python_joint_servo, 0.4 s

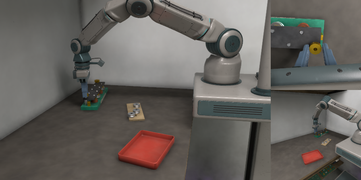R joints -28 60 -39 80 41 55 142, 665 52 878, 0 -1 -100, -29 96 -1, 30. Torso joints 561. Base. Camera 169 1090 1252, 23 -92 -31, -97 -23 -3
arm.servo_j([-0.489, 1.040, -0.681, 1.397, 0.716, 0.960, 2.479])
arm.gripper.move(0.030)
torso.move(0.561)
base.move(0.000, 0.000, 0.000)

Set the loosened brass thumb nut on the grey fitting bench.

arm.servo_j([-0.487, 1.036, -0.674, 1.400, 0.707, 0.955, 2.448])
arm.gripper.move(0.000)
